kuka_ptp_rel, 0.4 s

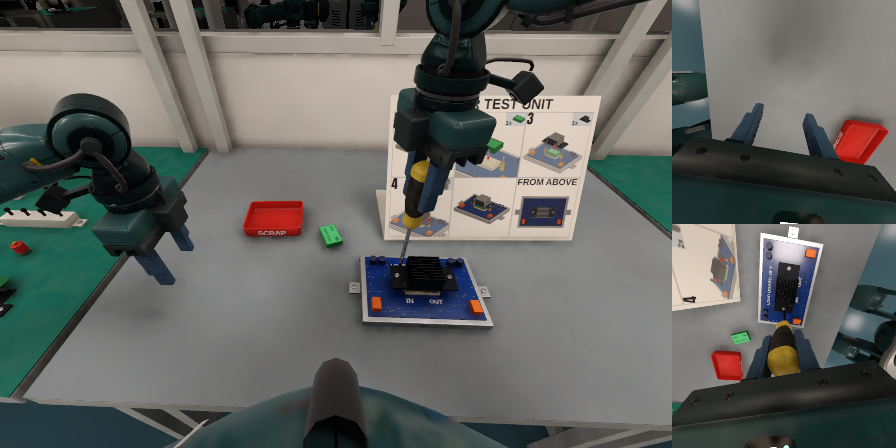R joints 142 25 -128 105 -46 73 127, 408 -112 1027, -1 1 -100, -95 -33 0, 29. L joints 79 61 -69 121 -89 101 -34, 384 250 918, 0 -1 -100, 100 -4 0, 56. Torso joints 315. Base. Head 0 43. Camera 112 0 1249, 73 0 -68, 0 -100 0

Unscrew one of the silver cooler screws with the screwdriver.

R: PTP_REL {A1 -1.58, A2 0.46, A3 1.17, A4 0.60, A5 -1.60, A6 -0.08, A7 1.82}
R: GRIP(0.0)
L: PTP_REL {A1 -0.14, A2 0.10, A3 -0.06, A4 0.02, A5 -0.13, A6 -0.17, A7 -0.10}
SET_torso({t1 1.0})
